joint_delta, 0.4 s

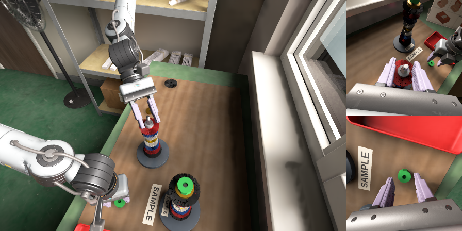R joints -11 4 -10 79 -5 -67 -111, 321 -200 55, 0 0 -100, -80 -60 0, 45. L joints 4 33 -71 104 17 -31 -156, 341 -3 215, 59 -49 -64, -64 -77 0, 38. Torso joints 725. Base. Camera 516 -263 615, -23 60 -77, 92 38 2

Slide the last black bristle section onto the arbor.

L465612505552505557528540 B500500500
